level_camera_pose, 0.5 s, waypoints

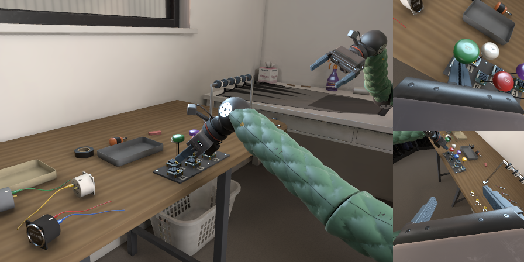R 457 144 1084, -82 54 -22, -47 -38 80, 110. L -37 348 807, -67 69 25, 34 -1 94, 3. Camera 414, 1 31 95, 100 -2 0
R614536521418554478453462580110 L491587452433569525534499594003

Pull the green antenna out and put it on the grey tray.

R614536521418553478453462580110 L487564455442576530519476595000
